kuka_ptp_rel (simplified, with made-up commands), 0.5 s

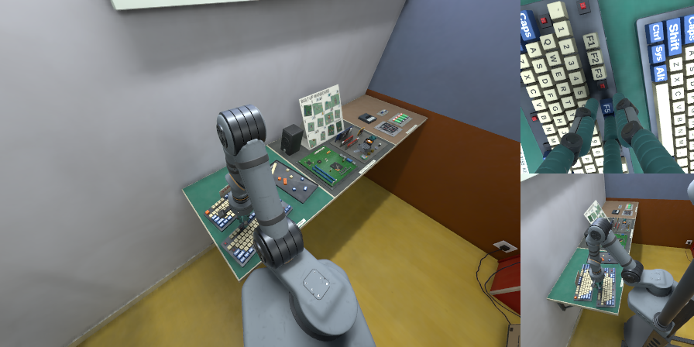R joints -35 13 29 145 0 7 38, 402 180 45, 0 0 -100, 31 95 0, 23. Torso joints 853. Base. Camera 18 159 790, 66 -9 -74, -13 -99 0

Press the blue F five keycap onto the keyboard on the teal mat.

PTP_REL {A1 0.33, A2 0.00, A3 -0.31, A4 -0.10, A5 -0.17, A6 0.50, A7 -0.40}
GRIP(0.3)
